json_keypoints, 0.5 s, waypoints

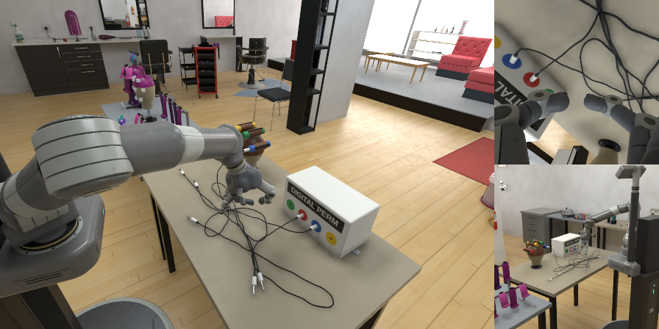R 642 6 146, 42 3 -91, -77 54 -34, 18, tips 0 -22 157, 30 124 157, 0 20 160, -30 125 157. Camera 345 -621 724, 32 79 -52, 93 -36 3
{"arm": {"points": [591.9, 2.3, 254.7, 656.8, -4.6, 152.3, 627.4, 15.9, 139.3], "thumb": [0.0, -21.7, 157.5], "index": [30.3, 124.4, 157.1], "middle": [0.0, 19.7, 160.1], "ring": [-30.3, 124.9, 156.8]}}

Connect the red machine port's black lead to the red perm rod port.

{"arm": {"points": [532.9, 46.0, 249.2, 573.9, 53.7, 135.0, 536.0, 54.8, 128.0], "thumb": [0.0, -21.9, 157.5], "index": [30.3, 125.2, 156.6], "middle": [0.0, 20.0, 160.3], "ring": [-30.3, 124.3, 157.0]}}
